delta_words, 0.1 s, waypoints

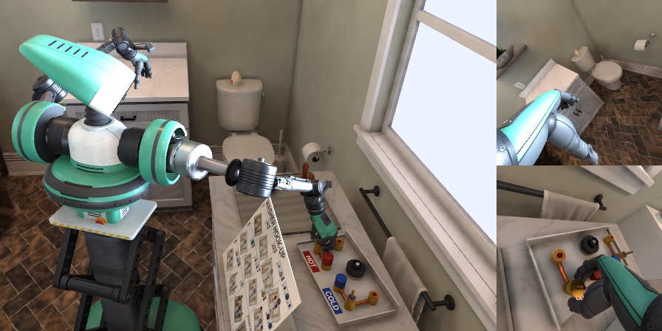R 299 1014 1035, -17 98 12, 74 21 -64, 37, tips 15 19 124, 24 71 126, 6 70 126, -10 42 56, -22 42 51. L -394 647 1534, 0 100 0, -22 0 -97, 96, tips 15 12 123, 21 -106 124, 4 -106 125, -13 -107 122, -28 -104 102. Base. Camera 1884, 3 56 83, 100 -4 0

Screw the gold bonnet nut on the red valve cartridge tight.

R away 1 ccw 38 tipleft 1 open 1t500500500i500501500m500501500r501500500l501499501 L left 1 away 1 tipaway 0 B500500500
